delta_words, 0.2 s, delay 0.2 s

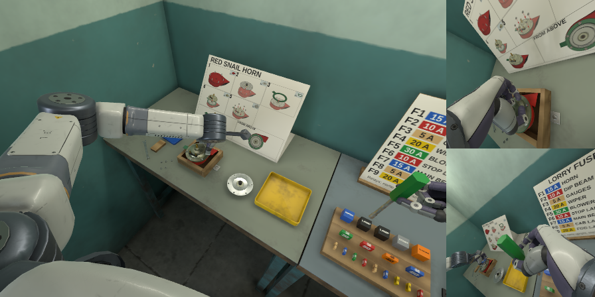R 374 384 219, -83 31 46, 48 0 88, 11, tips 15 28 124, 15 64 125, 7 45 63, -10 43 56, -22 42 51. L -60 579 521, -21 98 -2, 7 0 -100, 5, tips 17 -33 107, 18 -62 108, 7 -44 74, -10 -40 66, -21 -39 59. Base. Head 24 48. Camera 645, 0 74 67, 100 0 0

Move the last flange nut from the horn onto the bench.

R right 0 close 11t501512497i502488497m500500500r500500500l500500500 L right 1 down 18 away 1 close 1t500500500i500500500m500500500r500500500l501500499 B500500500 E499500
